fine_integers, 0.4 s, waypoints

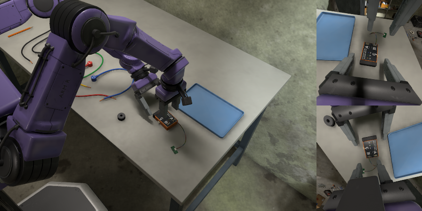R 524 -216 906, 0 0 -100, 100 -3 0, 44. L 539 -144 845, -1 -76 -65, -100 2 -1, 84. Camera 65 -636 1666, 44 46 -77, 74 -67 2
52359,-21615,90561,22555,21827,-7,4371,53913,-14388,84539,16855,-17249,7855,8427

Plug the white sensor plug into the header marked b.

52336,-21176,95288,22676,21752,-56,4370,53946,-11356,89255,16740,-17182,7853,8427
